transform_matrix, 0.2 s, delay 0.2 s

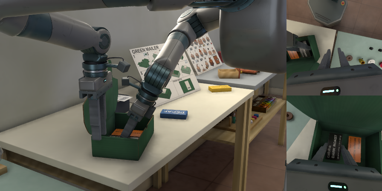R 495 112 814, 40 25 -88, 53 -85 0, 59. L 400 280 916, 0 0 -100, -53 85 0, 30. Base. Camera -336 817 1278, 69 -67 -27, -70 -72 -2
right matrix: 0.746 0.531 0.401 0.495 0.471 -0.847 0.247 0.112 0.471 0.004 -0.882 0.814; gripper: 0.059
left matrix: -0.849 -0.529 -0.002 0.400 -0.529 0.849 -0.002 0.280 0.003 -0.001 -1.000 0.916; gripper: 0.030
base: 0.000 0.000 0.000

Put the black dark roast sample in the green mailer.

right matrix: 0.746 0.531 0.402 0.495 0.470 -0.847 0.248 0.111 0.472 0.004 -0.882 0.805; gripper: 0.057
left matrix: -0.849 -0.529 -0.001 0.399 -0.529 0.849 -0.003 0.280 0.003 -0.002 -1.000 0.916
